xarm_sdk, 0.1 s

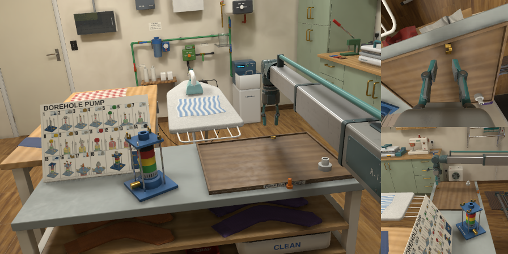R 1079 -59 94, 0 0 -100, -25 -97 0, 34. Camera -205 356 581, 94 -5 -35, -9 -99 -8
arm.set_servo_cartesian([1078.9, -59.0, 93.6, -179.8, 0.1, -14.8])
arm.set_gripper_position(301)

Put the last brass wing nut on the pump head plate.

arm.set_servo_cartesian([1086.5, -73.3, 88.6, -179.8, 0.1, -15.8])
